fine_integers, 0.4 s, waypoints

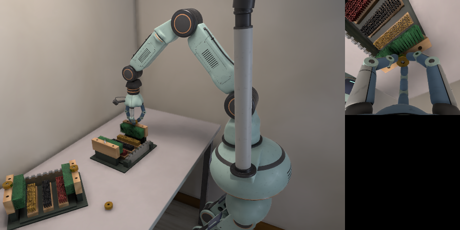R 481 17 124, 0 0 -100, 34 -94 0, 22, tips 0 -19 145, 19 7 145, -13 13 145. Base. Camera -184 966 714, 39 -81 -44, -90 -44 2
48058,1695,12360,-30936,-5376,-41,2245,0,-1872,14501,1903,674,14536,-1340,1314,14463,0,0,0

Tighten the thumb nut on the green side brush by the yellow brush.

48164,1761,12448,-31282,2597,1,2067,0,1131,12599,-2143,-862,11315,1494,-1469,11673,0,7,0
